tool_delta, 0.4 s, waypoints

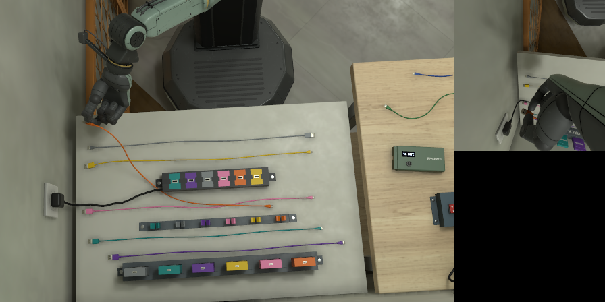R -346 1235 317, -48 5 -88, 10 100 0, 1, tips 24 42 129, 24 70 130, 8 54 77, -14 51 68. Base. Camera 2269, 0 98 20, 100 0 0

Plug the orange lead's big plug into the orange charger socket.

R504541502500500500499t501503499i501497498m500500500r500500500 B500500500
